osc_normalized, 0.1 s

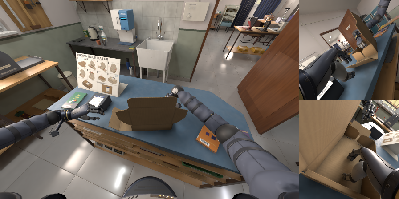R 516 -57 19, -16 1 -99, -5 100 2, 52, tips 15 13 125, 24 80 125, 6 81 125, -10 40 66, -21 39 60. L 481 303 85, 25 -62 -74, -29 69 -67, 35, tips 15 -22 125, 23 -72 125, 6 -72 125, -10 -40 66, -22 -39 59. Base. Head 0 46. Camera 127 -1 590, 70 0 -72, 0 -100 0

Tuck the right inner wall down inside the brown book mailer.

[0.000, 0.000, 0.000, 0.000, 0.000, 0.000, -0.20, 0.000, 0.000, 0.000, 0.000, 0.000, 0.000, 0.000, 0.000, 0.000, 0.000, 0.000, 0.000, 0.000, 0.000, 0.000, 0.000, -0.006, -0.051, 0.042, 0.010, 0.000, 0.27, 0.000, 0.000, 0.000, 0.000, 0.000, 0.000, 0.000, 0.000, 0.000, 0.000, 0.000, 0.000, 0.000, 0.000, 0.000, 0.000, 0.000, 0.000, 0.000, 0.000]
